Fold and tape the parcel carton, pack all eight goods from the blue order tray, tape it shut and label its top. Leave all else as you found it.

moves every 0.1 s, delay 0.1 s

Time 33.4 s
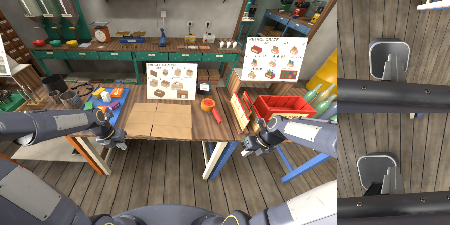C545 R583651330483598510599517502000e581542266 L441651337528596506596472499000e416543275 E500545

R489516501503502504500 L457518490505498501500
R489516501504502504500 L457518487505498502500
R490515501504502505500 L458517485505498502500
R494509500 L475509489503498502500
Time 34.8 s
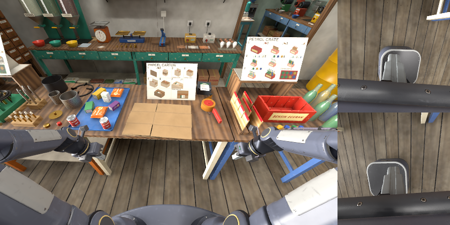C545 R577661331475595517597526500000e585545272 L416661331525595517597474500000e410544272 E500545

L500500501 B532504496
B542505494
B543506494
B532505496
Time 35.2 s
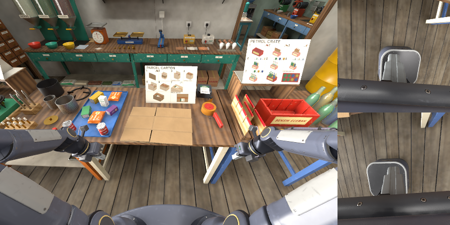C545 R577661331475595517597526500000e585545272 L416661331525595518597474500000e410544273 E500545

R500499497 L500498497 B515502498
hold
hold
hold
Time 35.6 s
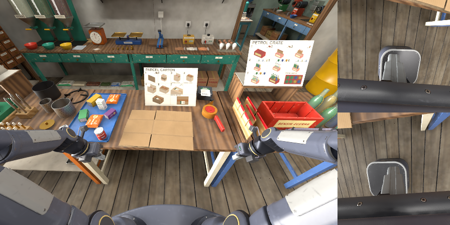C545 R577661330475595517597526500000e585545270 L416661330525595517597474500000e410544271 E500545

hold
hold
hold
hold
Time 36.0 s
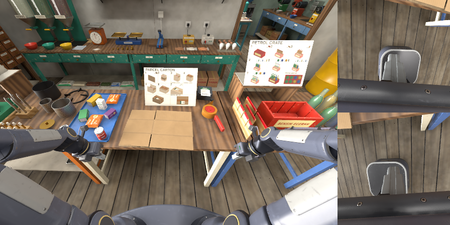C545 R577661331475595517597526500000e585545272 L416661331525595517597474500000e410544272 E500545

R481503517500500499500 L508503519
R463507535500501498500 L516508540500501501500
R453509545500501497500 L520510551
R455507543501501497500 L519509549501501501500
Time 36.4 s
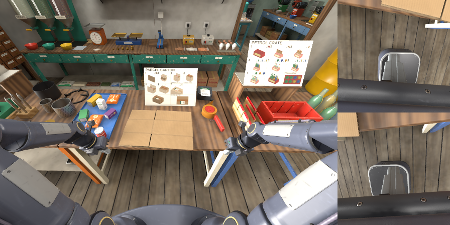C545 R567663341477596517597524500000e584546279 L420664342525595517597475500000e410547279 E500545

R455506542501501497500 L519508548
R456507541501501497500 L520508547
R455507542501501497500 L520508547501501501500
R455507542501501497500 L519509548
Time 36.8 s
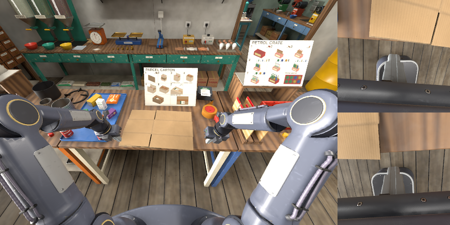C545 R548667359481597518598519498000e574551296 L429667363524596517597476499000e413554296 E500545

R456507542501501497500 L518509548501501501500
R456508542501501497500 L518510547
R455509543501501497500 L517513545502501501500
R458512542501501497500 L515516542
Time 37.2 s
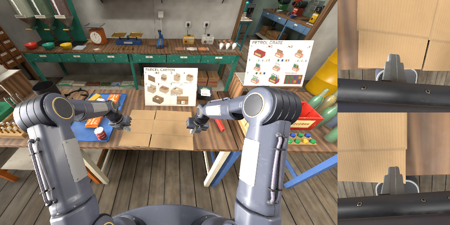C545 R529670378486597519599515497000e557558311 L437672384523596517597477497000e419564311 E500545

R469519537501501497500 L511519535501500501500
R479525532501501498500 L508522529501501501500
R492527524501501498500 L503523520
R499525517502501497500 L500521514
